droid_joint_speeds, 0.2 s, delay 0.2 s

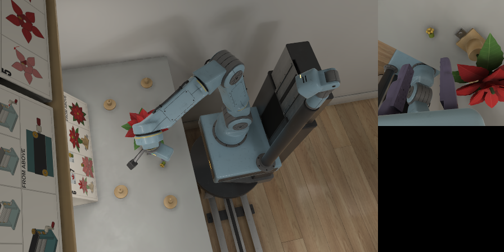R joints 2 13 31 93 -36 96 130, 455 164 152, -6 -4 -100, 78 -63 -2, 40. Torso joints 346. Camera 517 626 1337, -16 -41 -90, -97 22 8

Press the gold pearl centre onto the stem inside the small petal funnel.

[-0.21, 0.43, 0.08, -0.07, -0.59, 0.56, 0.14, 0.45, -0.005]
